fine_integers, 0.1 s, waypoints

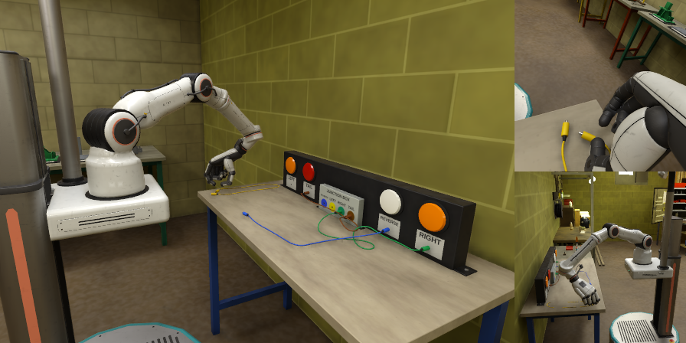R 502 377 24, -22 -20 -96, -69 72 0, 10, tips 24 44 155, 25 89 157, 8 62 106, -14 57 94, -30 55 85. Base. Camera 22 -972 452, 44 87 -24, 89 -45 1
50176,37741,2369,10673,-26524,1544,968,2425,4421,15470,2499,8879,15679,841,6158,10587,-1378,5717,9394,-3038,5515,8474,0,0,0

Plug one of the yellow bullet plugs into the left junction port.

49638,37117,-431,10668,-26540,1535,924,2432,4426,15470,2421,8877,15667,826,6158,10597,-1384,5712,9327,-3013,5517,8484,10,35,-1
